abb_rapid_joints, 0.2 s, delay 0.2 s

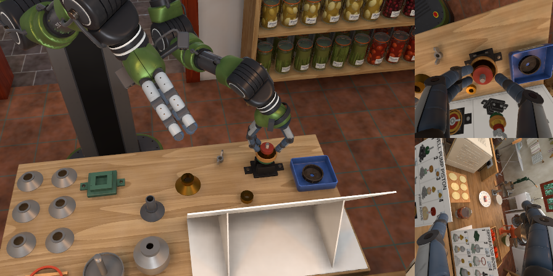R joints -26 65 62 18 -107 29, 792 159 484, 75 34 -57, 65 -21 73, 126, tips 0 -75 146, 12 74 147, -12 74 147. L joints 18 17 91 -27 -77 -139, 578 431 105, 0 0 -100, 50 87 0, 39, tips 0 29 145, 12 -27 147, -12 -28 147. Torso joints 719. Camera 1242 58 968, -64 19 -74, 30 95 -1
T_ROB_R: MoveAbsJ [-26.0,65.4,61.7,17.7,-107.1,28.5], vmax, fine, tool0;
T_ROB_R: g_MoveTo 126.1;
T_ROB_R: Set_thumb [0.0,-74.9,145.6];
T_ROB_R: Set_index [11.5,73.6,146.7];
T_ROB_R: Set_middle [-11.5,73.6,146.7];
T_ROB_L: MoveAbsJ [17.7,16.8,90.9,-26.5,-77.0,-138.8], vmax, fine, tool0;
T_ROB_L: g_MoveTo 38.8;
T_ROB_L: Set_thumb [0.0,28.5,145.3];
T_ROB_L: Set_index [11.5,-27.2,146.5];
T_ROB_L: Set_middle [-11.5,-27.5,146.6];
Set_torso [718.6];

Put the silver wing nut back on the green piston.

T_ROB_L: MoveAbsJ [17.7,17.6,93.5,-26.2,-80.1,-140.3], vmax, fine, tool0;
T_ROB_L: g_MoveTo 30.4;
T_ROB_L: Set_thumb [0.0,23.7,145.3];
T_ROB_L: Set_index [11.5,-22.6,146.5];
T_ROB_L: Set_middle [-11.5,-22.6,146.6];
